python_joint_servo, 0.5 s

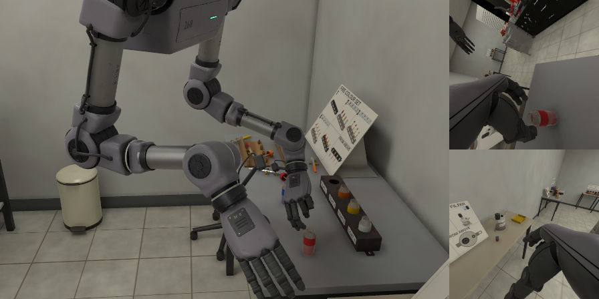R joints -23 1 123 -14 -58 63, 389 -301 317, 36 30 -88, 65 -76 0, 96, tips 15 -12 123, 26 105 124, 5 106 125, -16 106 122, -40 102 103. L joints -18 2 95 47 -59 -118, 321 174 107, 46 -1 -89, 1 100 0, 52, tips 15 -14 124, 24 -80 125, 5 -80 125, -11 -40 66, -27 -37 59. Torso joints 785. Base. Camera 549 -909 826, -37 83 -42, 91 41 1
right.servo_j([-0.399, 0.026, 2.154, -0.248, -1.007, 1.104])
right.gripper.move(0.096)
right.move_thumb(0.015, -0.012, 0.123)
right.move_index(0.026, 0.105, 0.124)
right.move_middle(0.005, 0.106, 0.125)
right.move_ring(-0.016, 0.106, 0.122)
right.move_little(-0.040, 0.102, 0.103)
left.servo_j([-0.315, 0.034, 1.654, 0.817, -1.031, -2.052])
left.gripper.move(0.052)
left.move_thumb(0.015, -0.014, 0.124)
left.move_index(0.024, -0.080, 0.125)
left.move_middle(0.005, -0.080, 0.125)
left.move_ring(-0.011, -0.040, 0.066)
left.move_little(-0.027, -0.037, 0.059)
torso.move(0.785)
base.move(0.000, 0.000, 0.000)

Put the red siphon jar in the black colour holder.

right.servo_j([-0.399, 0.026, 2.154, -0.246, -1.007, 1.104])
left.servo_j([-0.318, 0.024, 1.657, 0.809, -1.033, -2.052])
